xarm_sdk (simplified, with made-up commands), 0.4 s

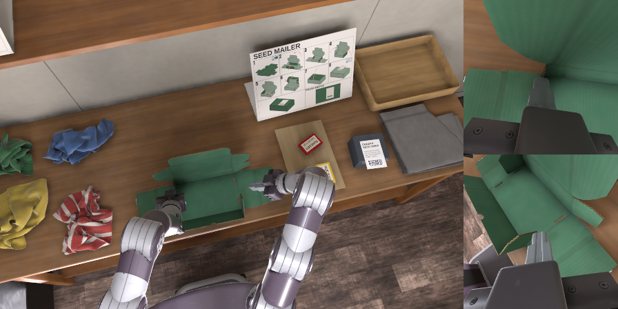R 445 -257 120, 30 66 -69, 88 -48 -8, 0. L 510 31 84, 70 -5 -72, -8 -100 -1, 0. Base. Camera 95 -93 1390, 36 -9 -93, -24 -97 0
right.set_servo_cartesian([445.5, -257.1, 119.9, -173.7, -45.9, 57.0])
right.set_gripper_position(0)
left.set_servo_cartesian([510.5, 30.5, 84.0, -179.4, -44.3, -4.9])
left.set_gripper_position(0)
base.move(0.0, 0.0, 0.0)

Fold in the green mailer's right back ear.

right.set_servo_cartesian([499.9, -292.5, 108.7, -147.1, -37.6, 18.7])
left.set_servo_cartesian([510.4, 31.1, 78.4, -179.4, -43.7, -4.9])
base.move(0.0, -0.1, 0.0)
